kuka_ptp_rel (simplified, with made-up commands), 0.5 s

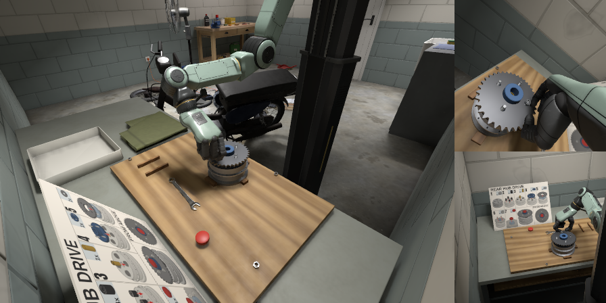R joints -15 20 70 38 -94 -95, 515 246 109, -1 3 -100, -36 93 3, 9, tips 22 36 128, 23 78 131, 8 52 89, -13 49 80. Torso joints 828. Base. Camera 668 815 534, -29 -77 -56, -93 36 -2

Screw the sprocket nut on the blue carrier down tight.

PTP_REL {A1 -2.53, A2 -2.34, A3 3.56, A4 0.17, A5 0.63, A6 2.73}
GRIP(8.8)
